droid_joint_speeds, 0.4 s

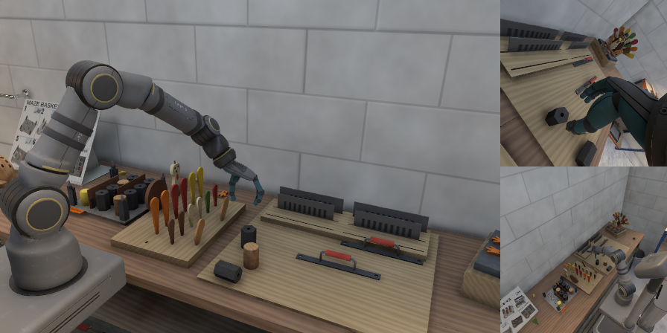R joints 22 27 1 98 -47 43 88, 490 -249 158, -1 1 -100, 23 -97 -1, 50, tips 12 8 105, 17 70 105, 3 70 106. Torso joints 583. Base. Camera -413 -676 657, 84 38 -38, 42 -91 1

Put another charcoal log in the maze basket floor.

[-0.10, 0.30, -0.10, -0.16, 0.02, 0.11, 0.41, 0.38, 0.000, 0.000, 0.000, 0.000, 0.000, 0.000, 0.000, 0.000, 0.000, 0.000, 0.000, 0.000, 0.000]
